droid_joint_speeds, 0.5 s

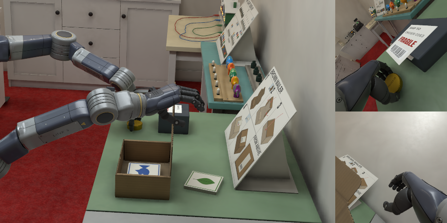R joints 38 76 -50 57 86 -30 -29, 777 -250 298, 71 29 -65, 60 24 76, 44, tips 15 17 124, 21 76 126, 4 76 126, -12 77 122, -27 79 109. L joints 31 85 -100 64 55 -94 114, 603 312 15, 0 1 -100, -20 -98 -1, 53, tips 15 -11 124, 21 -80 125, 4 -79 125, -13 -76 122, -28 -77 109. Torso joints 480. Base. Camera 727 -1570 841, 0 93 -38, 100 2 5

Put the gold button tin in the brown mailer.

[0.00, 0.00, 0.00, 0.00, 0.00, 0.00, 0.00, 0.54, 0.000, 0.000, 0.000, 0.000, 0.000, 0.000, 0.000, 0.000, 0.000, 0.000, 0.000, 0.000, 0.000, 0.000, 0.000, 0.01, 0.15, 0.08, 0.08, 0.09, -0.12, -0.07, 0.64, 0.004, -0.051, -0.018, -0.001, 0.035, -0.009, 0.001, 0.021, -0.007, 0.000, 0.006, 0.000, 0.000, 0.006, 0.000, -0.001, 0.000, 0.000, 0.000]
